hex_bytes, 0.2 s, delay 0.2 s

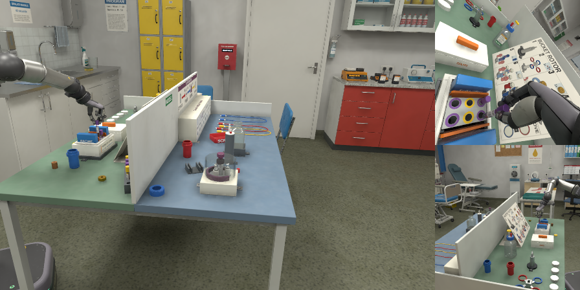R -545 402 1363, -2 100 -1, 77 2 64, 7, tips 12 27 104, 20 45 106, 4 48 105, -8 36 47. Base. Camera 560, 1 34 94, 100 -3 0

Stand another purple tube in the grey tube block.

8077F78297E383B7FFFFF800800800800800800800800800800800800800800800
